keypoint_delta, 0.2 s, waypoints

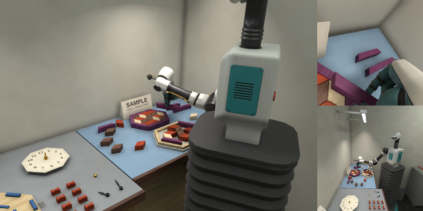R 66 636 1503, -3 100 -8, 37 8 93, 7, tips 15 31 124, 16 61 125, 6 44 63, -10 41 57, -21 41 52. Base. Camera 730, 1 39 92, 100 -2 0

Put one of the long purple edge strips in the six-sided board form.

R500499463511500503496499493t501511497i502490497m500500500r500501499l500500500 B500500500
